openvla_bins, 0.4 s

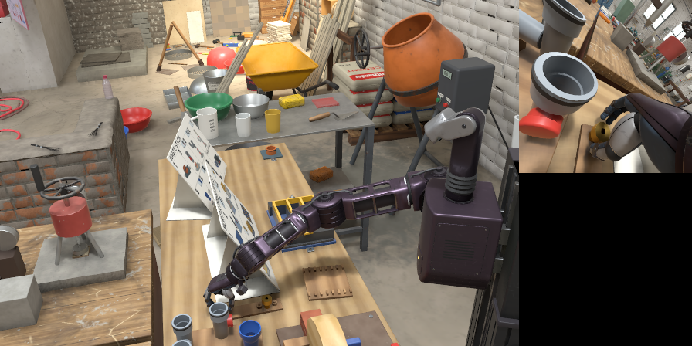R -108 376 1395, 6 88 48, -97 -7 24, 40, tips 12 13 105, 19 66 105, 5 65 105, -8 34 55, -18 33 50. Base. Camera 1031, -6 -88 -48

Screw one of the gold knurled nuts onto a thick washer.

128 128 129 128 128 128 93 128 133 128 128 124 128 128 124 128 128 128 128 128 128 128 128 128 128
